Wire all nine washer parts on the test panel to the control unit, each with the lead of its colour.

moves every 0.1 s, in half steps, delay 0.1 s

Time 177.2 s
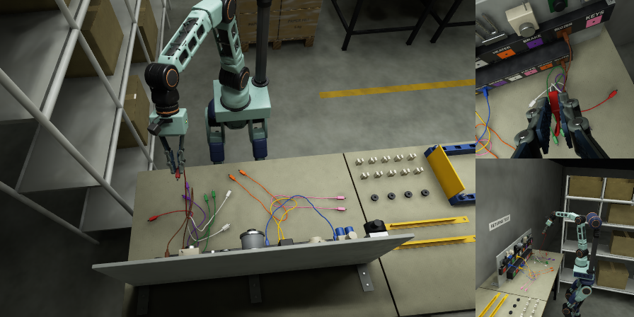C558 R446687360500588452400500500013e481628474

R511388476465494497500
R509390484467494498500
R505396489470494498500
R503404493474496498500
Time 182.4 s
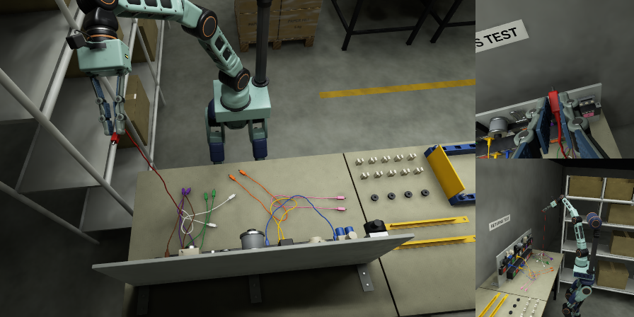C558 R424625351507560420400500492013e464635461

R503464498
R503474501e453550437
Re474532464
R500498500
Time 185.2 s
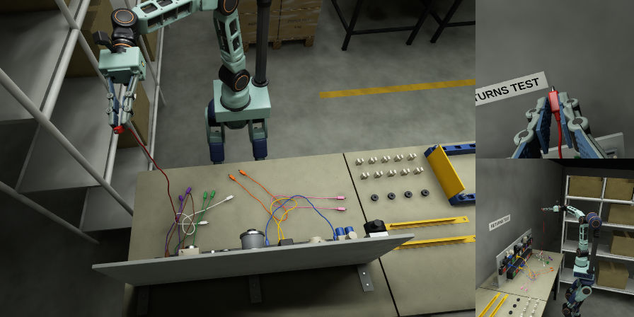C558 R428628354509517402400500491013e484626485

R509404506
R504328502
R500446486
R500616464
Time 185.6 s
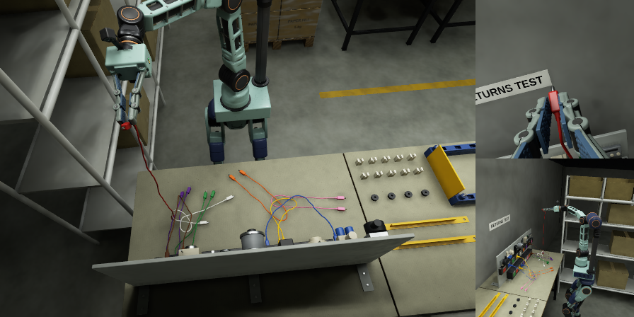C558 R431618356509518402400500491013e485626486

R499660460
R496514486
R493358514
R492330524
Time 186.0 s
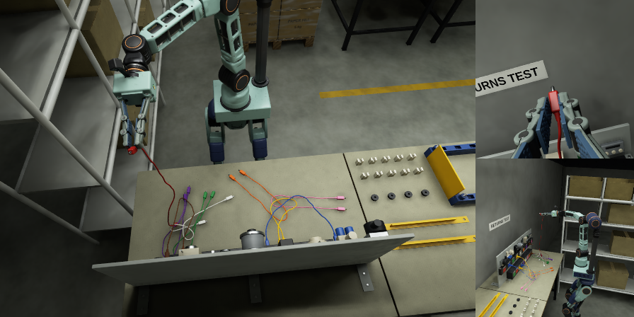C558 R431634349509515402400500491013e483627484

R493410512
R496480498
R501500497
hold
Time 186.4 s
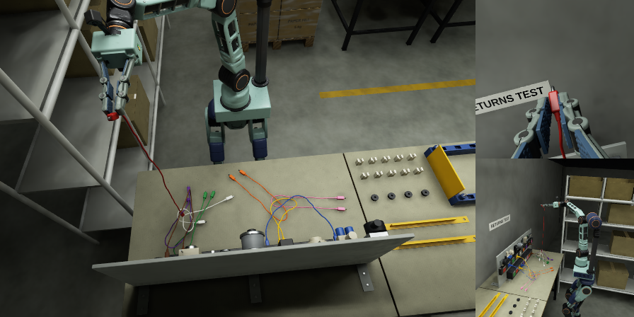C558 R429611352509518402400500491013e480627482

hold
hold
R501500497
hold
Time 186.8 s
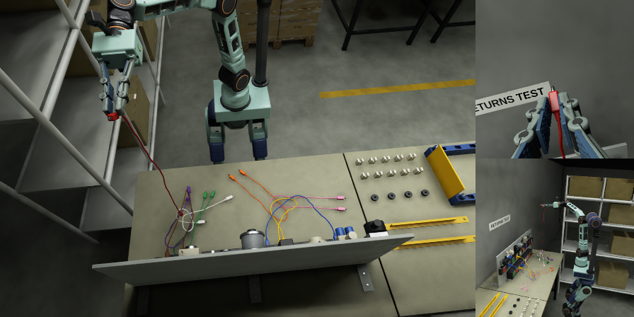C558 R430611353509517402400500491013e481627482

hold
hold
R507574510
R514648517
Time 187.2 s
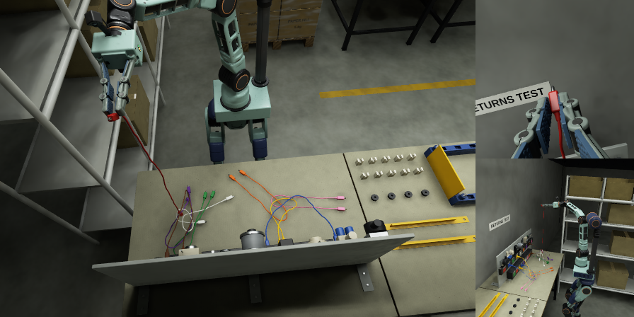C558 R430611352509517402400500491013e480627482

R517672522
R516572521
R512412518
R511318519
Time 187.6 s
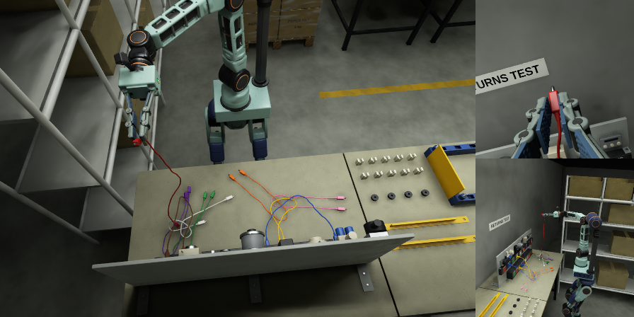C558 R433637356508515402400500492013e488626489

R497436507
R481616486
R473674477
R477542487
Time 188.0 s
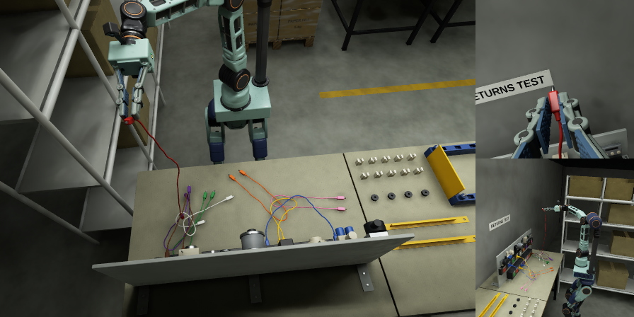C558 R432627357509517402400500491013e487626488

R483388492
R487330494
R493436490
R510584486
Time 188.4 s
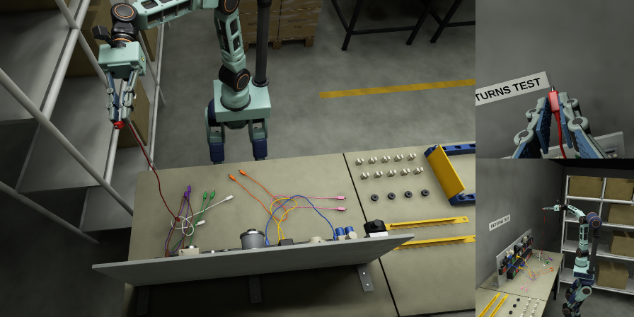C558 R428617355509519402400500491013e482627483

R522672486
R527598497
R529430507
R532320519
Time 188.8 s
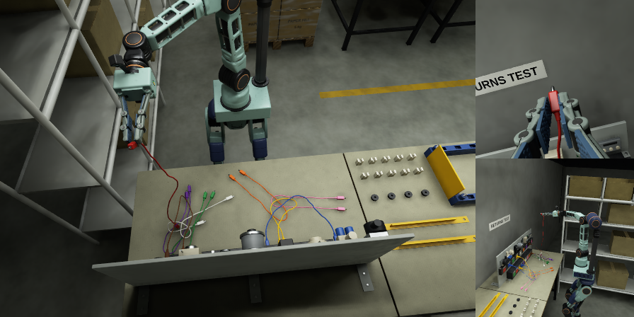C558 R431637353508515402400500492013e485626486

R521420520
R501594509e523500513
R488674501
R485560503
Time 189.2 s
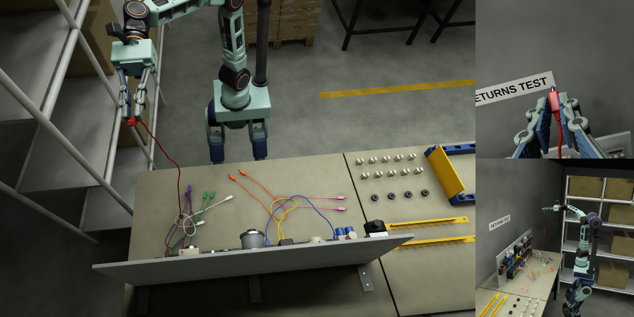C558 R435625356509517402400500491013e488626488

R492402503
R491326504
R489362502
R492444498
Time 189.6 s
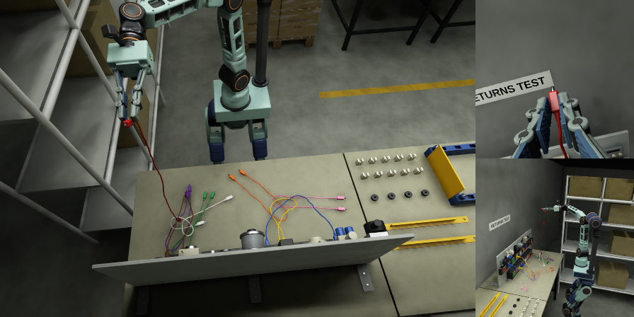C558 R433616357509518402400500491013e485626486

R498488497
hold
hold
hold
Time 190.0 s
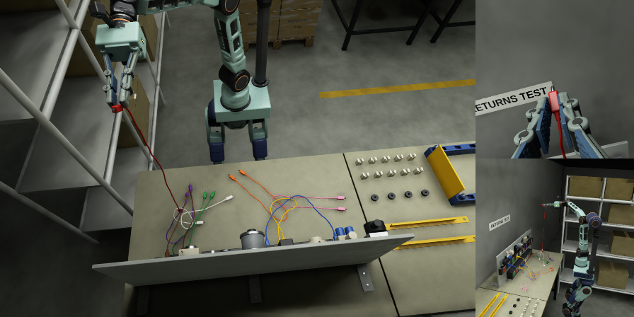C558 R432609356509517402400500491013e483627484

hold
hold
hold
hold
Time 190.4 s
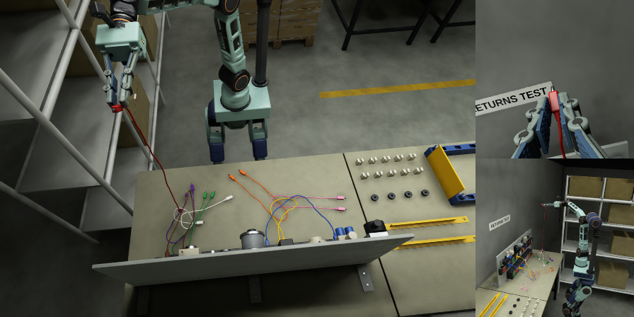C558 R432609356509517402400500491013e483627484

hold
hold
hold
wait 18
R505524497
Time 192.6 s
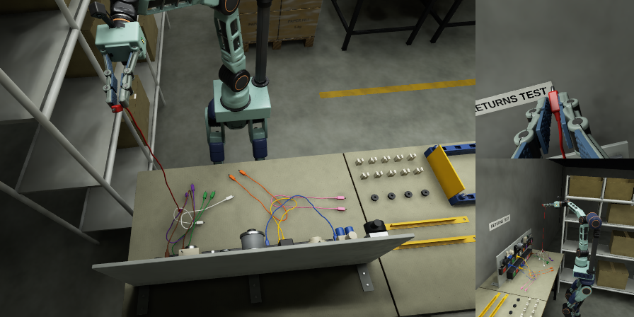C558 R432609356509517402400500491013e483627484

R512550492e503498519
R519574485504500499500e501498526
R527602482510500501500
R532634479516500502500
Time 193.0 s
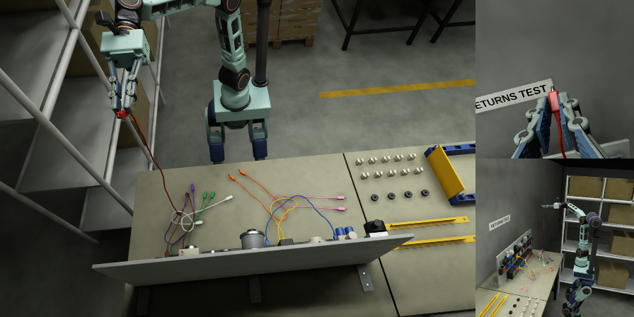C558 R433614355509517402400500491013e484626486

R542654477520500501500
R550652478523500502500
R555624485522500500500
R552592492517500501500
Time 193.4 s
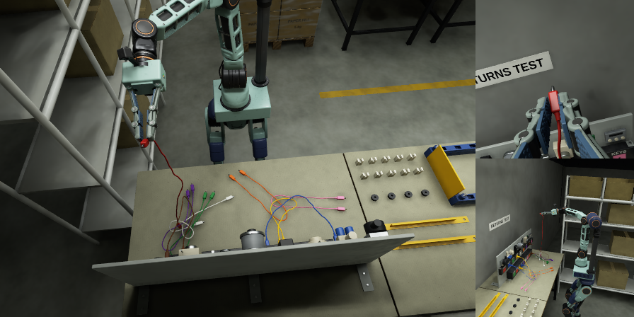C558 R440638351508527404400500491013e484626491

R549580494514500503500
R544570494510500501500
R537554494
R519530497
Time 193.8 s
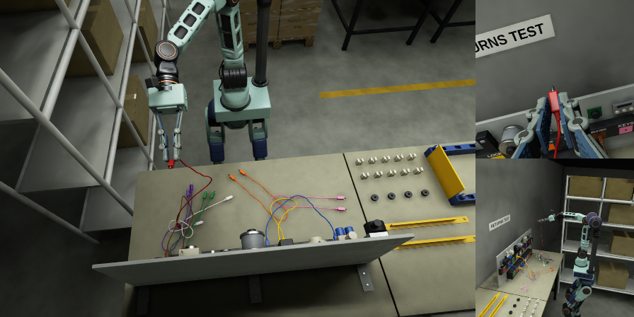C558 R451657350507537407400500492013e484626494

R502506499
R476484499
R453466498
R437456496498498501500
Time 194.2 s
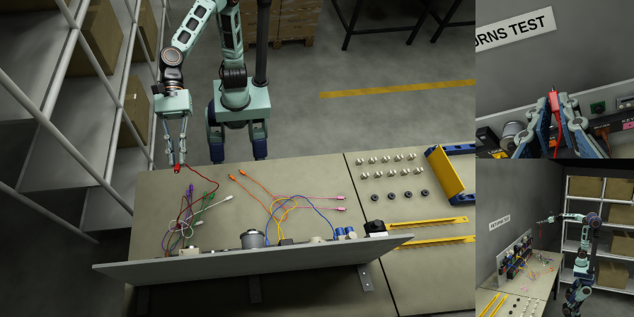C558 R452659349508537408400500492013e484626493

R431450498496500501500
R434444498493500500500
R441440501493500500500
R452436501492500498500
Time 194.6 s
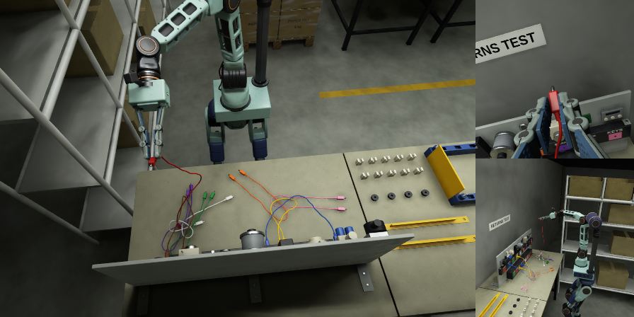C558 R437648349509535407400500491013e484626485

R463432503492500498500
R474426505493502500500
R484420508493502500500
R492416510493500500500
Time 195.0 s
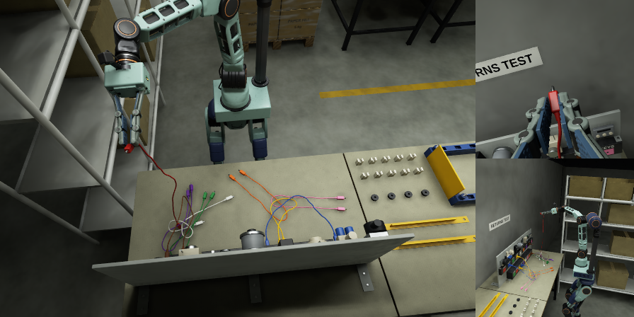C558 R429633350509531405400500491013e483627478

R494414509493500500500
R496422508494500499500
R497436507
R499462503
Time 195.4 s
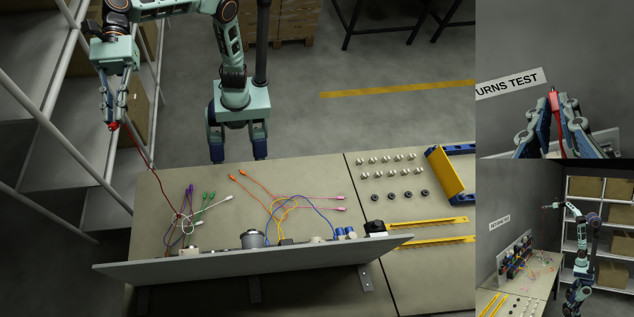C558 R427615352508527404400500491013e482628475

R500488500
R500498500
hold
hold
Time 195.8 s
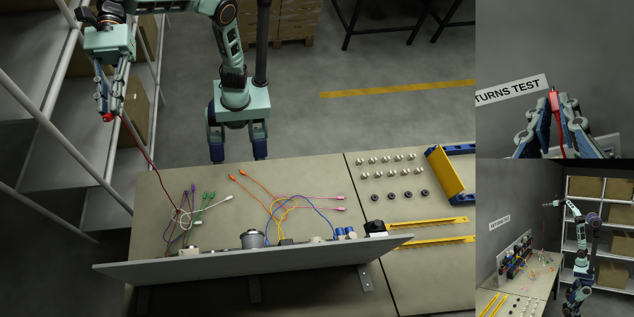C558 R427610352509526404400500491013e481628473

hold
hold
hold
hold
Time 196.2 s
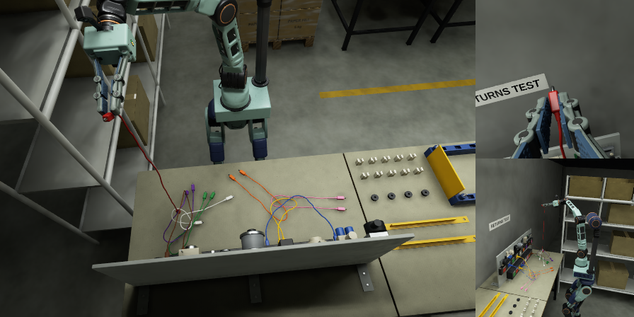C558 R427610352509526404400500491013e481628473

hold
R474510501497500499500
R445522501494500499500
R425532502492500498500
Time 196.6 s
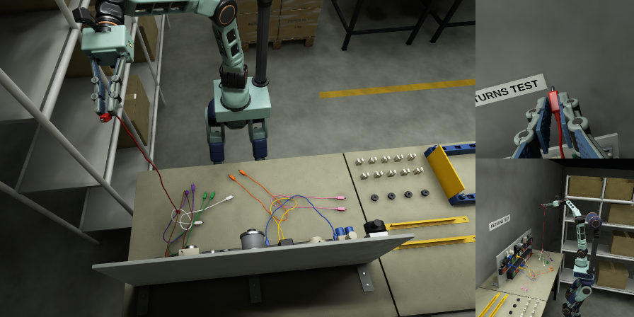C558 R424612352508525404400500491013e480628472

R420534503490500499500
R420532503488500501500
R419534501490500499500
R428532500492500498500
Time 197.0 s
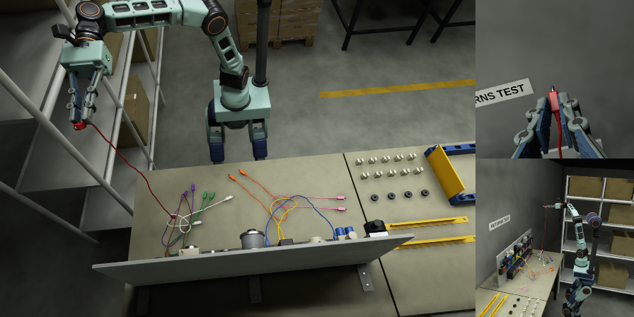C558 R406619353509518402400500491013e474631465

R441526501493502500500
R467514501
R491504501
hold
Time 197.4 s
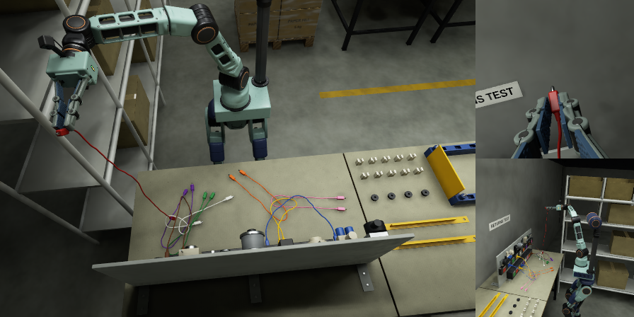C558 R395624353509514401400500491013e466635460

hold
hold
hold
hold
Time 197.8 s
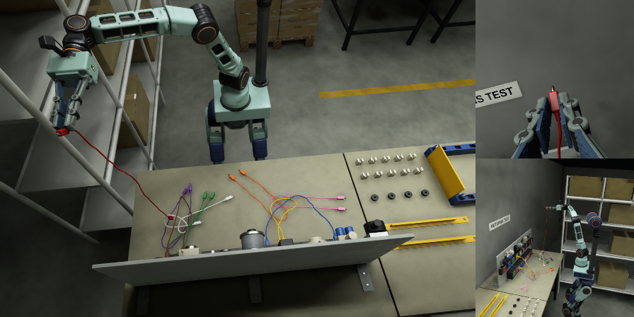C558 R396624353508514401400500492013e467635460

hold
hold
hold
R499478503497498499500
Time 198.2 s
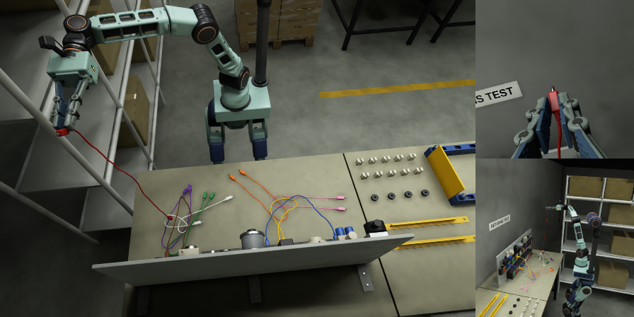C558 R396624353508514401400500492013e467635460

R496454505494498499500
R494434509490500499500
R495424511487500499500
R497432509487500499500
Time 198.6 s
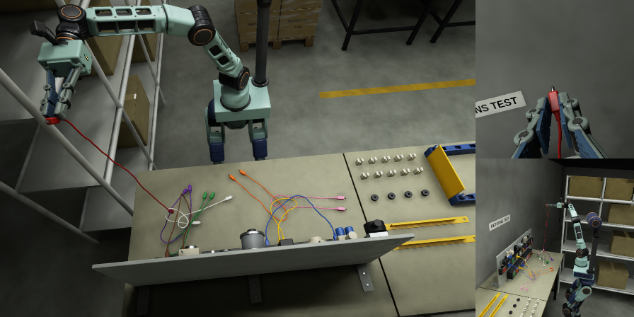C558 R395613354509509401400500491013e464636459

R493460504490500499500
R484544501
R474628498e524492501
R489566498499500498500e515496497
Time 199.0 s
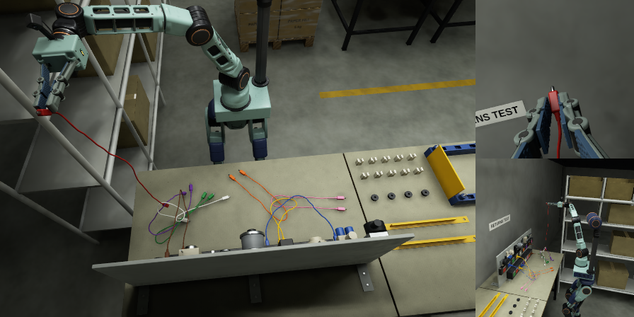C558 R392614355509503400400499491013e462636459

R513428501e491506497
R519406507
R497532502
R478608493
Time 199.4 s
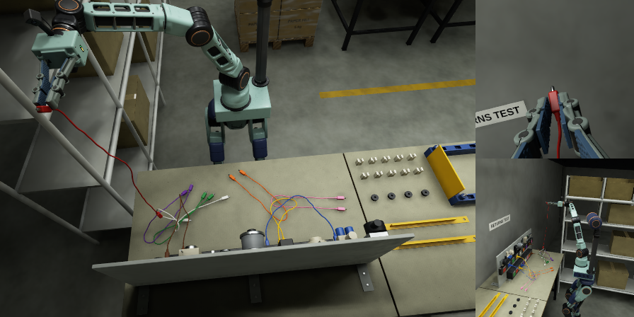C558 R393609356509505400400499491013e462636459

R497516495
R519394504
R513448506
R484588498
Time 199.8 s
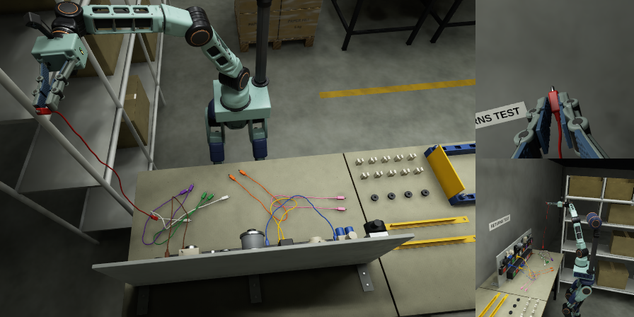C558 R394607356509505401400499491013e462636459

R476626492e518496498
R487568499
hold
R501500502
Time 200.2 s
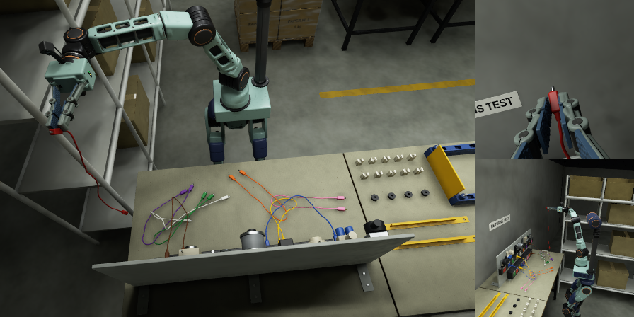C558 R390626355509503400400500491013e464636459

hold
hold
hold
hold
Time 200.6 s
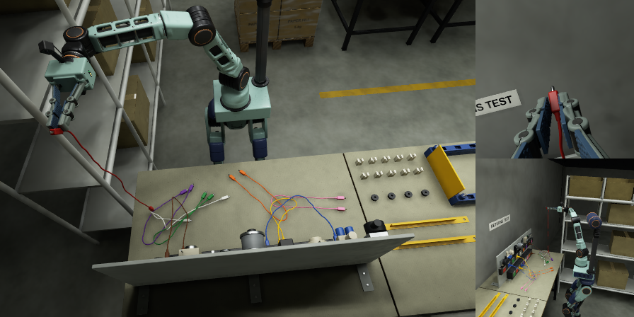C558 R390626355509504400400500491013e464636459

hold
hold
hold
hold
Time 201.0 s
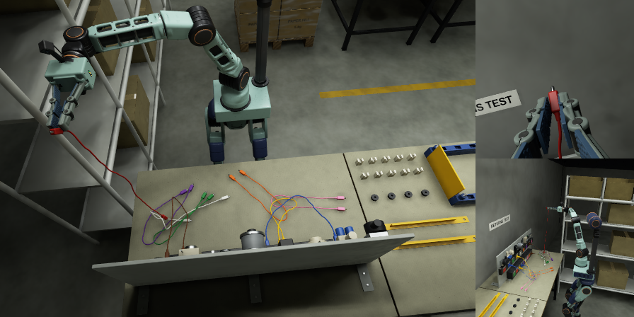C558 R390626355509504400400500491013e464636459

hold
hold
hold
hold
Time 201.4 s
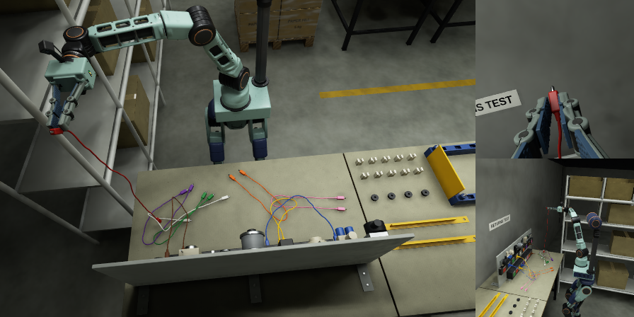C558 R390626355509504400400500491013e464636459

hold
hold
hold
hold
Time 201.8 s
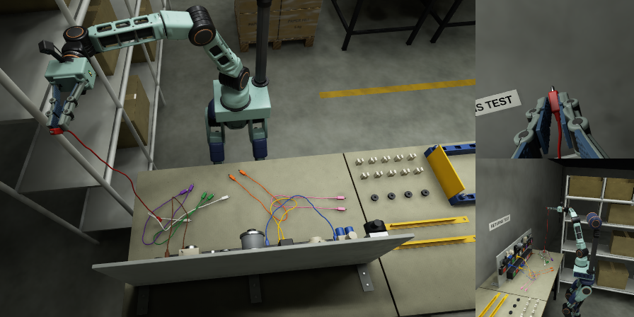C558 R390626355509504400400500491013e464636459

hold
hold
hold
hold
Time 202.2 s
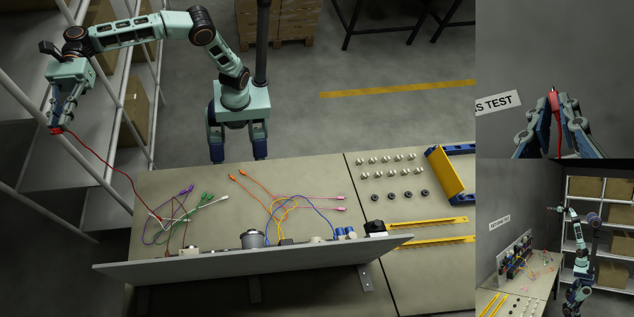C558 R390626355509504400400500491013e464636459

hold
hold
hold
hold
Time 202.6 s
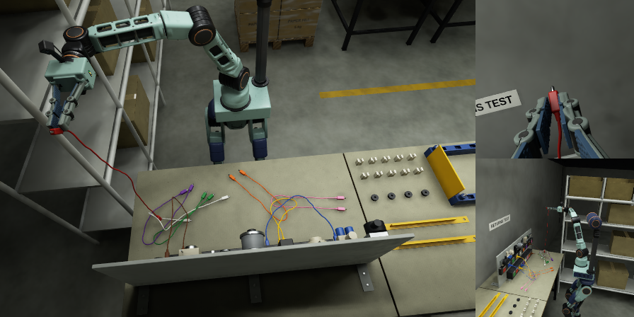C558 R390626355509504400400500491013e464636459

R519504497503500501500
R542508494508500502500
R559510492516500502500
R565512493520500501500
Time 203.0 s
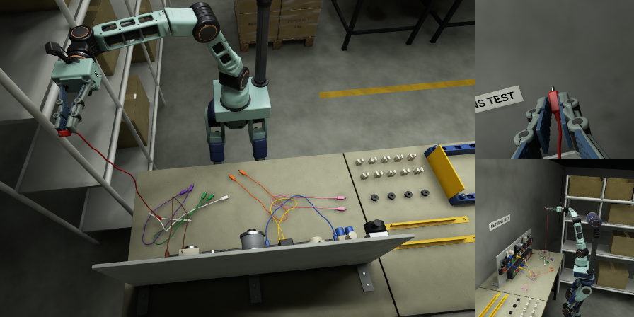C558 R396627354509508401400500491013e468634461

R567514489520500501500
R567514489518500502500
R559512492516500502500
R547510495513500501500
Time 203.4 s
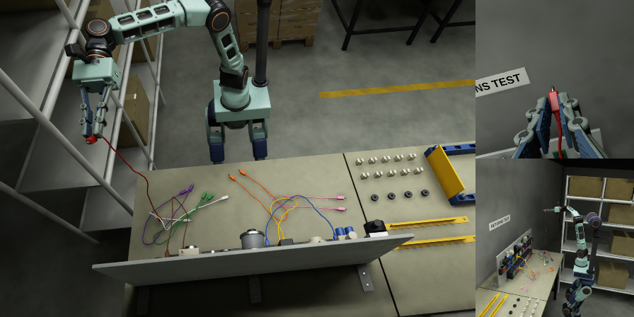C558 R411630352508522403400500491013e476630468

R527506497
hold
hold
hold
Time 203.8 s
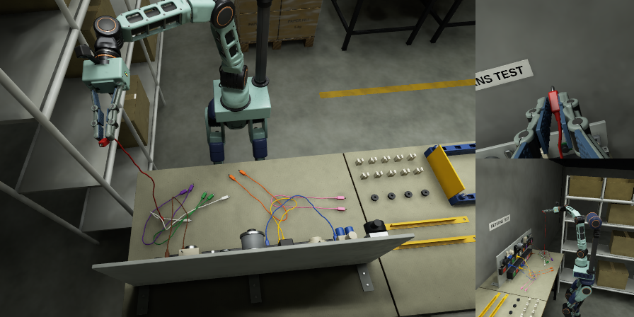C558 R416631351508526404400500491013e479629471

hold
hold
hold
hold
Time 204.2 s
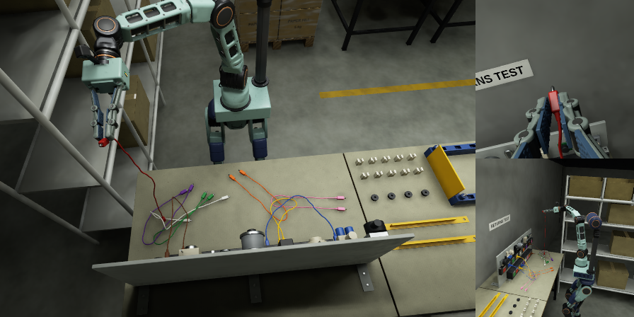C558 R416631351508526404400500491013e479629471

hold
hold
hold
hold
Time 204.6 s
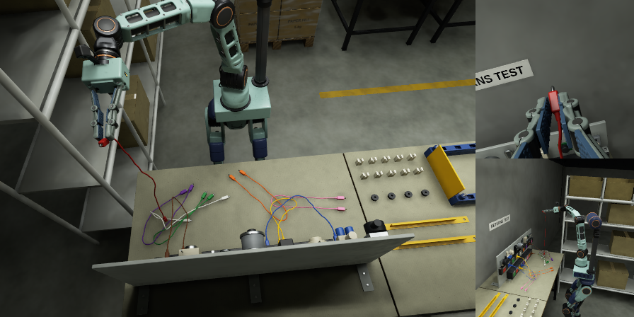C558 R416631351508526404400500491013e479629471

hold
hold
hold
hold
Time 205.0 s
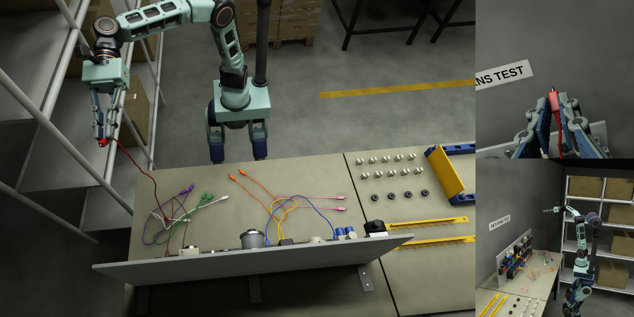C558 R416631351508526404400500491013e479629471

hold
hold
hold
hold
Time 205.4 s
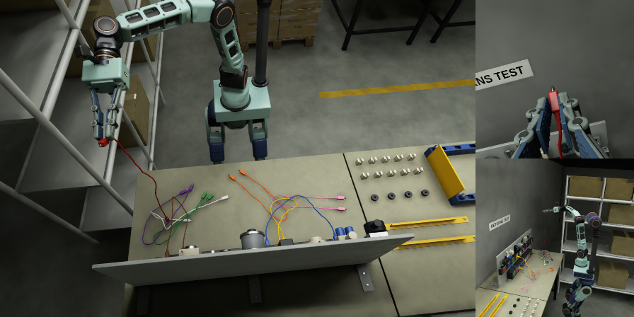C558 R416631351508526404400500491013e479629471

hold
hold
hold
hold
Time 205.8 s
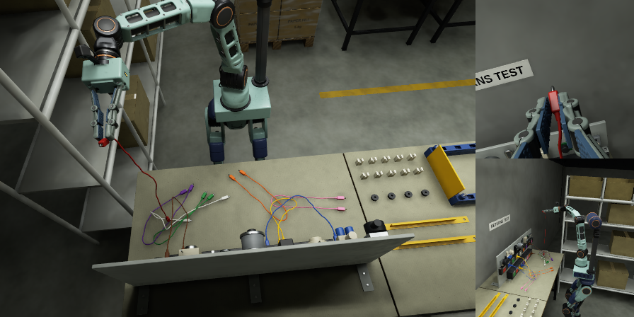C558 R416631351508526404400500491013e479629471

hold
hold
hold
hold
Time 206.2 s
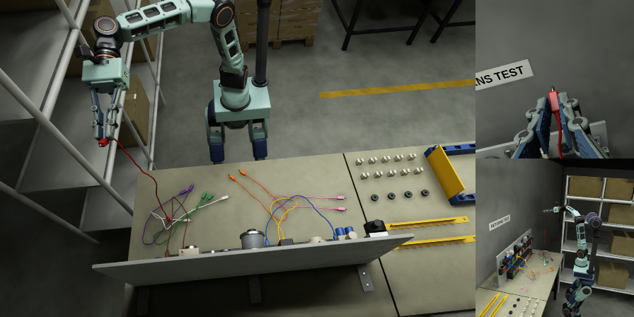C558 R416631351508526404400500491013e479629471

hold
hold
hold
hold
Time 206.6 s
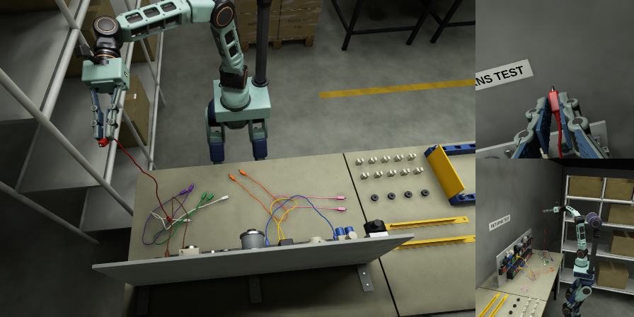C558 R416631351508526404400500491013e479629471

hold
hold
hold
hold
